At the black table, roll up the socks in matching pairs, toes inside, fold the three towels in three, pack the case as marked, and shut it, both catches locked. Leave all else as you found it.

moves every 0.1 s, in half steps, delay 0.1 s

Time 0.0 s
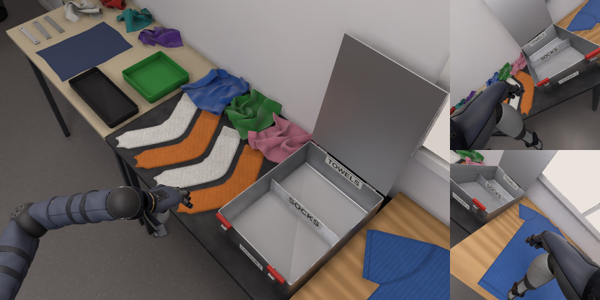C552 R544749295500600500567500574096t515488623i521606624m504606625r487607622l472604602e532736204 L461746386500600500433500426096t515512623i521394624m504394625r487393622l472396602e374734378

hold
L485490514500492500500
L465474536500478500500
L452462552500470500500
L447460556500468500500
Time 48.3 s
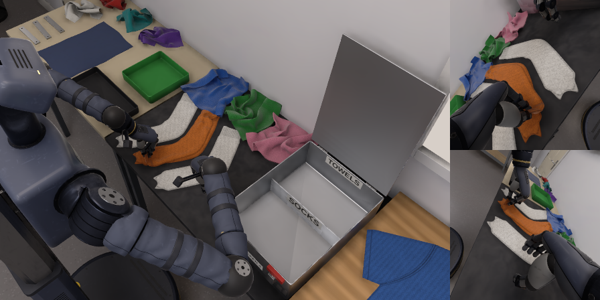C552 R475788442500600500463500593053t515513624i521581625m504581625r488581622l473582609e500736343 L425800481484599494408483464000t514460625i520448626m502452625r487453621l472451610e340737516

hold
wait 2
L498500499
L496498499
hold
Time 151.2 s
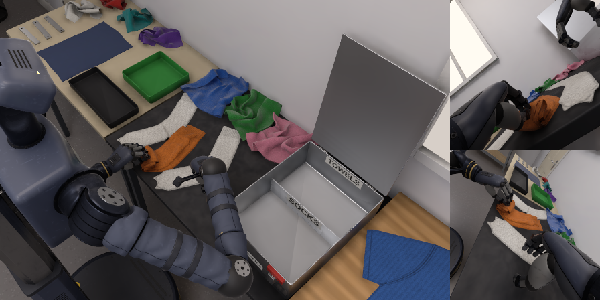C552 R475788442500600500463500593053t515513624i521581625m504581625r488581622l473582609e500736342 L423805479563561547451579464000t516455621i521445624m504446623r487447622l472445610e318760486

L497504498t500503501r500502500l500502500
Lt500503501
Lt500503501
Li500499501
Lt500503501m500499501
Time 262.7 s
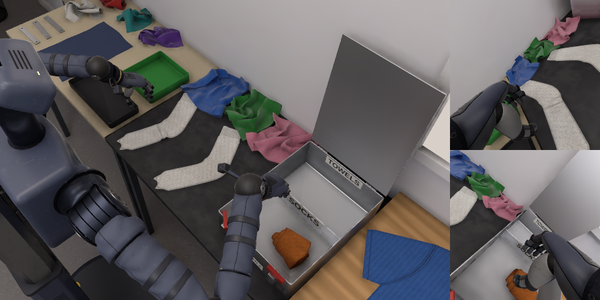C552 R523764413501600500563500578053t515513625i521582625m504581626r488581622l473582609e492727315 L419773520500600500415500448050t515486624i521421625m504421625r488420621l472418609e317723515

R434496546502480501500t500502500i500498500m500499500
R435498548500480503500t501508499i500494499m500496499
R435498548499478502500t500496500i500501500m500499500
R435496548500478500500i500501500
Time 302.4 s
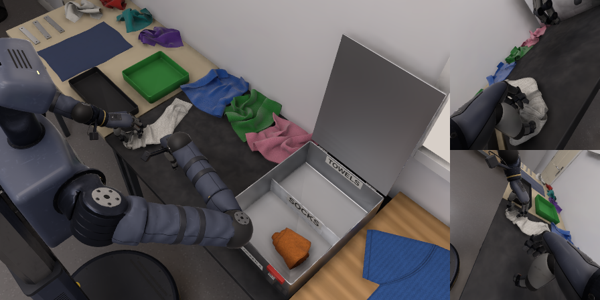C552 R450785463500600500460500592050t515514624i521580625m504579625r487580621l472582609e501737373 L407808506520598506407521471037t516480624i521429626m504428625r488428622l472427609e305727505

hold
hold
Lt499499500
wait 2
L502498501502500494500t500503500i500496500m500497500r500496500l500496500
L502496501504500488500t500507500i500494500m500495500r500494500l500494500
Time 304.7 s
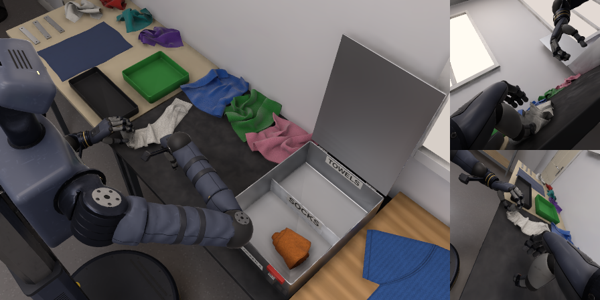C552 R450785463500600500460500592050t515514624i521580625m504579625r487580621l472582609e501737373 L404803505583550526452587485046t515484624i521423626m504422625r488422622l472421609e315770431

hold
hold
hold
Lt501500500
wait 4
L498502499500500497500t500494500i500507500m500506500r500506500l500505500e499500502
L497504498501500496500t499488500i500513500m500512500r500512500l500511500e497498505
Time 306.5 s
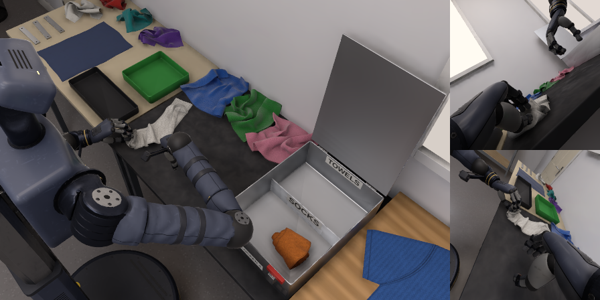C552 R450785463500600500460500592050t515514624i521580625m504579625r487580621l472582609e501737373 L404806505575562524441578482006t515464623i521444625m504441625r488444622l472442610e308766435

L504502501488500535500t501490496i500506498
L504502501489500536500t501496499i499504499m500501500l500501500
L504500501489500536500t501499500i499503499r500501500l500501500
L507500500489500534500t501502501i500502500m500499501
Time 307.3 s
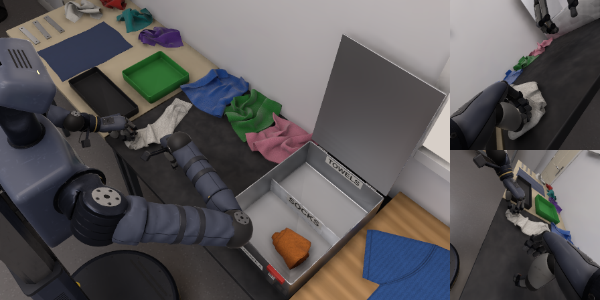C552 R450785463500600500460500592050t515514624i521580625m504579625r487580621l472582609e501737373 L405808505534594510411535471000t515460623i521448624m504444625r488450622l473447609e296734492

L500504503490500539500i500499500
L503504502489500536500t500503501
L504506501488500535500i500499501
L506506499488500535500
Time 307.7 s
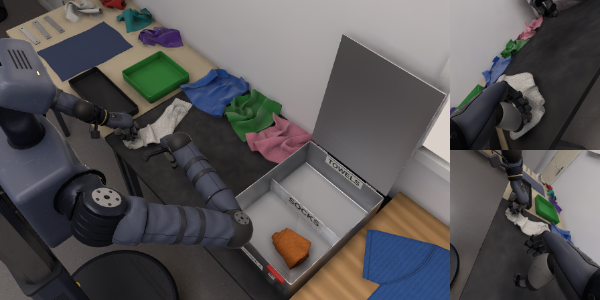C552 R450785463501600500460500592050t515514624i521580625m504579625r487580621l472582609e501737373 L405809506507600503405508469001t515462623i521447624m504444625r488450622l473448609e306726507

L504506498491502523500m500499501
Ll500501500
hold
hold
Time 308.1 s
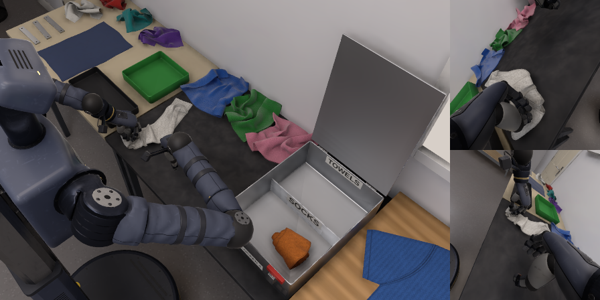C552 R450785463500600500460500592050t515514624i521580625m504579625r487580621l472582609e501737373 L405808506494600499405494470002t515463624i521448625m504445624r488450622l472448609e312726510

hold
Lr500501500
hold
hold
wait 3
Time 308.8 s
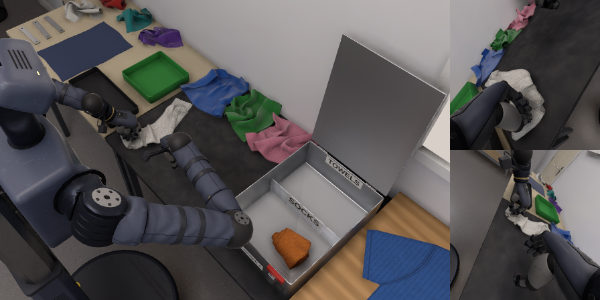C552 R450785463500600500460500592050t515514624i521580625m504579625r487580621l472582609e501737373 L405808506494600499405494470002t515463624i521448625m504445624r488451622l472449609e312726510

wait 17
L496504499495498511500t500501501
L492502501491498523500t500505501i500494501m500494501r499493501l499494501
L493502500491498528500t500514501i500483502m500484502r499483501l498482502
L495500497492498526500t500520500i500479501m500481501r500473500l500478501
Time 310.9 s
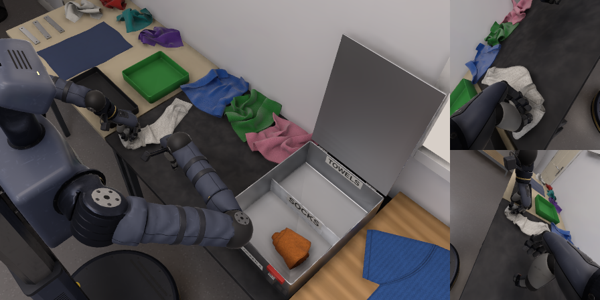C552 R450785463500600500460500592050t515514624i521580625m504579625r487580621l472582609e501737373 L403808506483598495406482470008t515466625i521445625m504442625r487447622l472445610e313727511

L492500494492498521500t500517500i500477500r501480499l501479499
L491502492494498515500i500479499m500483500r502487498l501488499
L487504491i500482499m500486500r501487498l501492499
L482508487500496500500i500485499m500488500r500489499
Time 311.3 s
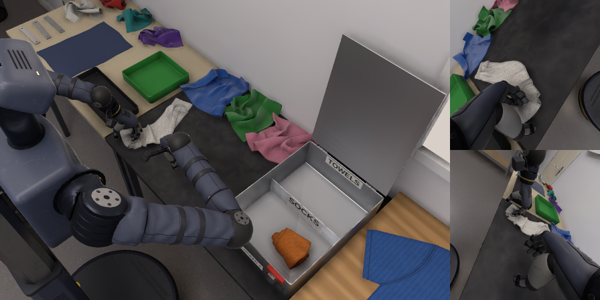C552 R449785463500600500460500592050t515514624i521580625m504579625r487580621l472582609e501737373 L401807505470595490410469470046t515485625i521425625m504423624r488424621l472421610e317728513

L477510484502494490500r500491500
L475512480503494485500m500495501r500496500
L472512481506496480500m500499502r500499501
L469514481507496476500i501499501m500502502r499501501
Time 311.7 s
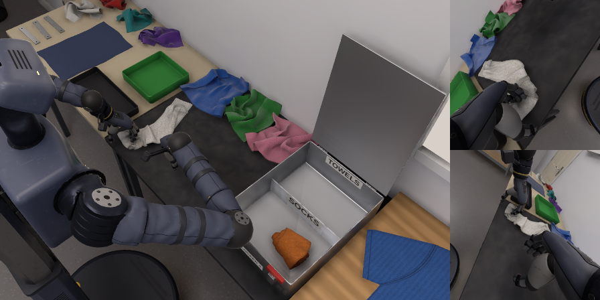C552 R450785463500600500460500592050t515514624i521580625m504579625r487580621l472582609e501737373 L397807502479597493408478467058t515486625i521414624m504413624r488414620l473418609e312724511

L468514480508496474500i501501502m500504502r499502501
L469516478509496472500i501503501m500506501r500504500
L470516479509496470500i500504501m500507501r500504500
L470516479509496470500i500504500m500507500
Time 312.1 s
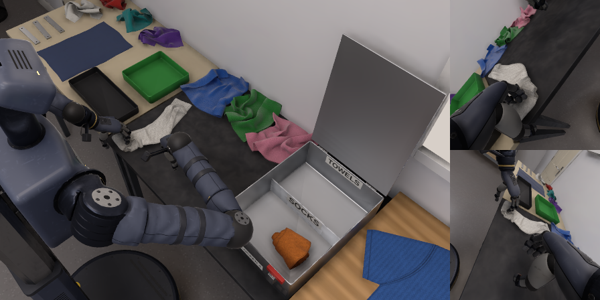C552 R450785463500600500460500592050t515514624i521580625m504579625r487580621l472582609e501737373 L392808499499600501407500463056t515486625i521415625m504415626r488417621l473418609e304718507

L475518480509496470500i500504500m500507500r500502500
L479518481509496470500i500503500
L483518483511498471500i500503501m501506500
L483518483511498471500
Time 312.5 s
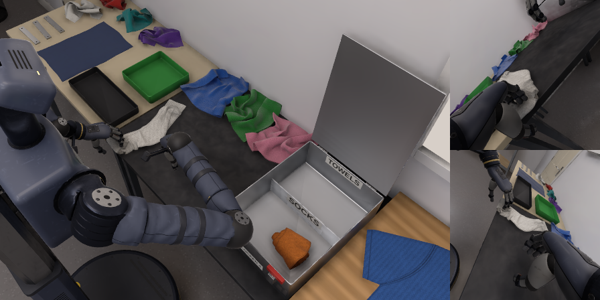C552 R450785463500600500460500592050t515514624i521580625m504579625r487580621l472582609e501737373 L388810496521597510411524462052t515486625i521419625m504419626r488420621l473418609e299717504

L484518484511498471500i500502500
L486518485511498471500m500505499
L489518488511498471500
L491518489511500471500m500505499
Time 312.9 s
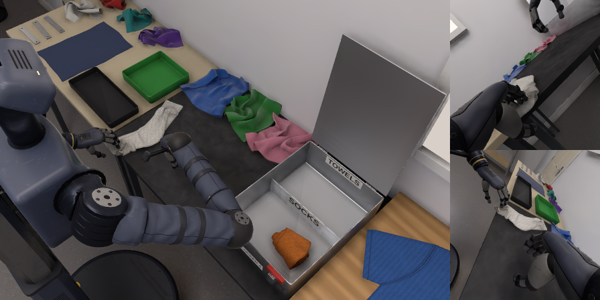C552 R450785463500600500460500592050t515514624i521580625m504579625r487580621l472582609e501737373 L386812494542589521419547464050t515486625i521421626m504420626r488420621l473418609e296722499

L494518491511500471500
L496518492511500471500
L497518493511502471500i500502499
L499516494509502472500
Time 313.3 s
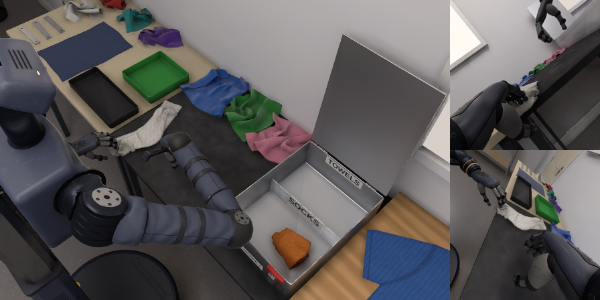C552 R450785463500600500460500592050t515514624i521580625m504579625r487580621l472582609e501737373 L386814494560575529432566469050t515486625i521421626m504421626r488420621l473418609e295731493

L501514496509502477500m500504499
L501514496508500481500
L501510496504500488500
Li500501500
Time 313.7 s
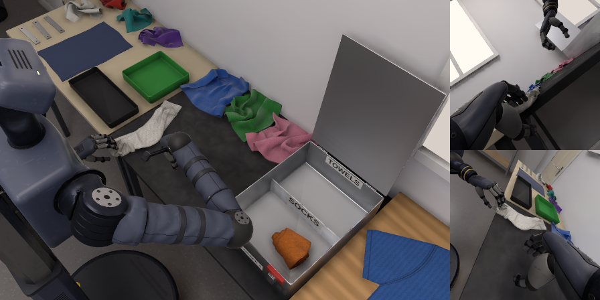C552 R450785463500600500460500592050t515514624i521580625m504579625r487580621l472582609e501737373 L387815494571561534444579475050t515486625i521421625m504421625r488420621l473418609e297740488

hold
Li500500501r500500501
Lt500496500i500504501m500506500r500504500l500503500
L500502497t500488499i500512500m500512500r500512500l500511500
L500500497500502500500t500488500i500513500m500506501r500512500l500511500
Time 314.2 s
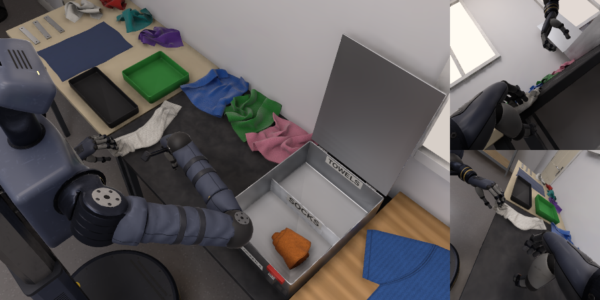C552 R450785463500600500460500592050t515514624i521580625m504579625r487580621l472582609e501737373 L387815494572560534445580475046t515484625i521423626m504422625r487422622l473420609e297741487

L501502496i500509500m500501500
L501504496498502499500t501493498i500506498m500505498r500506500l500505500
L502504497t500498500i500504499m500506499l500503500
L502502497498500499500t500498500l500503500
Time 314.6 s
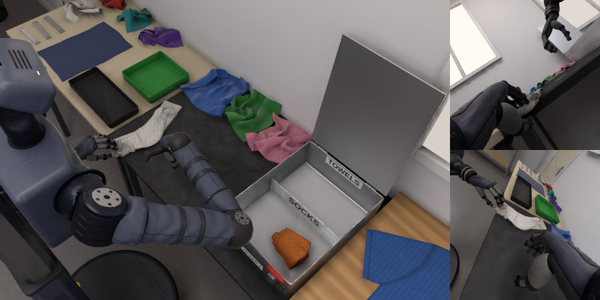C552 R450785463500600500460500592050t515514624i521580625m504579625r487580621l472582609e501737373 L387814494573559534447581476028t516471624i521430626m504427625r487432622l472431609e297741488

L501502498501500498500i500501500m500505500
L501502498m500506500
L504500498500502497500m500506499
L504500498t500492498i500506499m500503499r500503500l500502500
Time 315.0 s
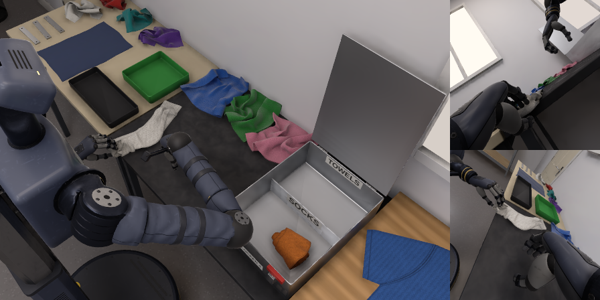C552 R450785463500600500460500592050t515514624i521580625m504579625r487580621l472582609e501737373 L388814494574557535448582477025t515471624i521431625m504431626r487434622l472433609e297741487

L503500500500502497500t499500500i500504500m500504499r500501500l500500499
L503500500t500498499i500502499m500503499r500503500l500502500
Lt501494498i500503499m500504499l500502500
Lt501489497i500505499m500505499r500503500l500503500
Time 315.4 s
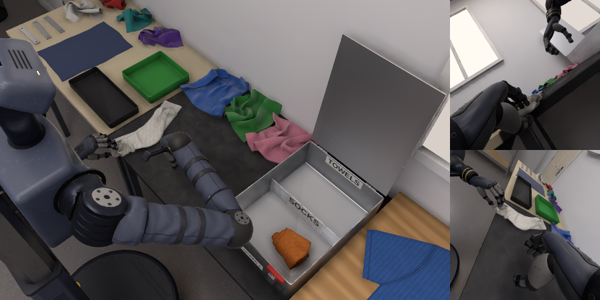C552 R450785463500600500460500592050t515514624i521580625m504579625r487580621l472582609e501737373 L389813494575556535449583477019t515468623i521434625m504434625r487437622l472434609e298742487

hold
L500502497t500496499
L500502497t500501501r500502500l500501500
L500502497498500503500t500504502i500501500m500502499l500502500
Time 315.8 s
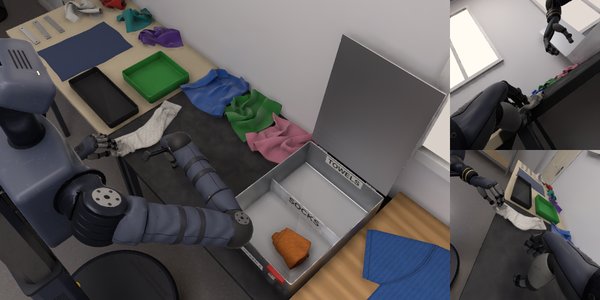C552 R450785463500600500460500592050t515514624i521580625m504579625r487580621l472582609e501737373 L389813494576555535449583477008t516459621i521437625m504435625r487438622l472437609e298742487

L500500497494500513500t500505502i499500500
L500496500488500524500t500504501r500502499
L500494500486500531500t500503501m500502500
L500494500484500533500t500503501i501500500
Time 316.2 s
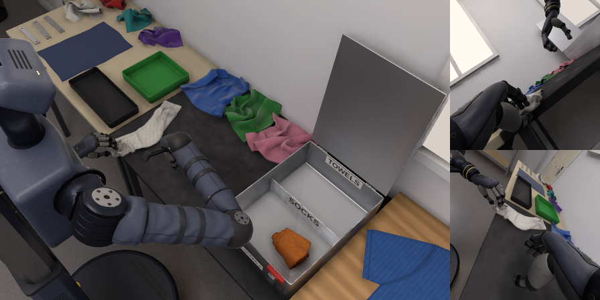C552 R450785463500600500460500592050t515514624i521580625m504579625r487580621l472582609e501737373 L389812494569565532441576473013t516464623i520436625m504435625r487440622l472439609e296738489

L500494500484500533500
L500494500486500531500
L500498497491500520500i500499500
Lt500501500
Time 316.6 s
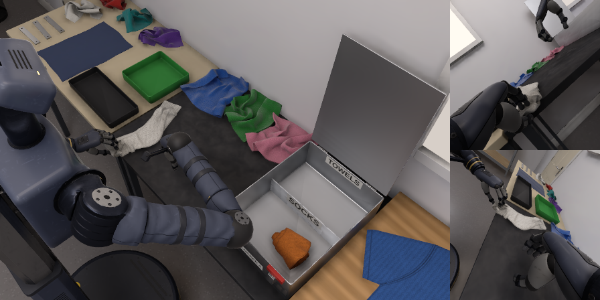C552 R450785463500600500460500592050t515514624i521580625m504579625r487580621l472582609e501737373 L388811494552582524426557466016t516466624i521435625m504435626r487440622l472439609e295728495

hold
hold
hold
L502500501496500509500t500494499i500504500m500504499
L505496503490500518500t501483495i499509498m501507498
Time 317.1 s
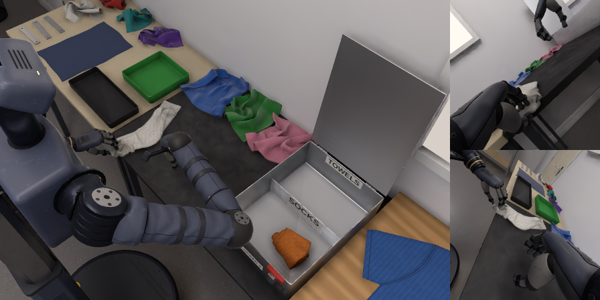C552 R450785463500600500460500592050t515514624i521580625m504579625r487580621l472582609e501737373 L388811494551583524425556466018t515467624i521434625m504435626r487440621l472439609e295727496

L508496503490500522500t503474489i499514495m501510496
L508496503490500522500t503476489i499514495m501510497r501502500l500502500
L506496502490500522500m500509497
L505496503490500522500t503482491
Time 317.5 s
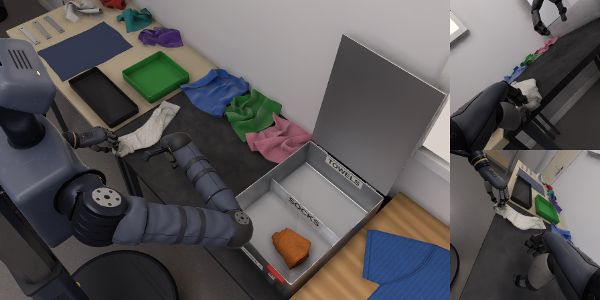C552 R450785463500600500460500592050t515514624i521580625m504579625r487580621l472582609e501737373 L389810494539590518418543462002t516456621i521439624m504439624r487441621l472439609e296723499

L505498503490500522500t503481490i500514495m500508497r500501500l500501500
L503498502491500520500r500501500
L502500501494500513500m500508497
Lt503480490r500501500l500501500
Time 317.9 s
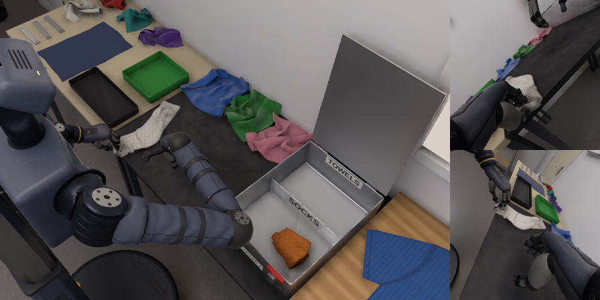C552 R450785463500600500460500592050t515514624i521580625m504579625r487580621l472582609e501737373 L390809495524596512413527460001t516455621i521439624m504440624r488443621l472441609e297719502

L500502500499500502500
Li499514495m501508497
hold
hold
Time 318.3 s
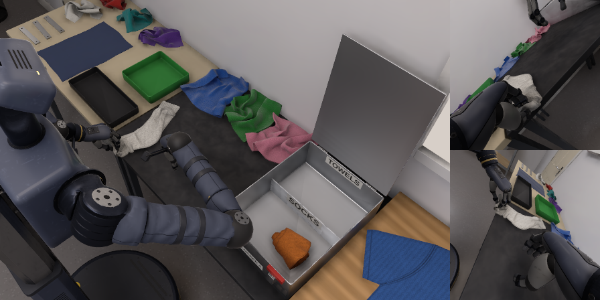C552 R450785463500600500460500592050t515514624i521580625m504579625r487580621l472582609e501737373 L390809494522597510412524460001t516456621i521439624m504440624r488444621l472442609e298719502

L508486506495498511500
L518472510490496522500
L522468510489498526500m500508497r500501500
L522474510489498526500i499515495
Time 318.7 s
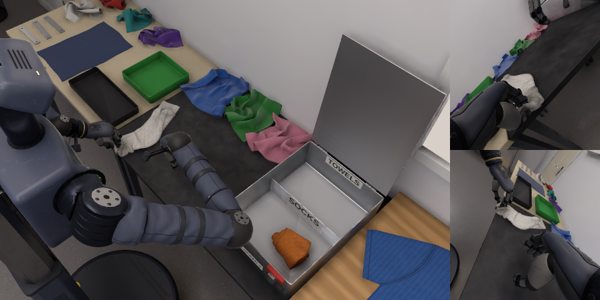C552 R449785463500600500460500592050t515514624i521580625m504579625r487580621l472582609e501737373 L391806496515599507411516458001t516456621i521439624m504441624r488444621l472442609e299717504

L525478513486498527500
L528482512486496527500t503479489m500508497l501501500
L531488514486496527500
L535494517486498527500t503478489r500501500
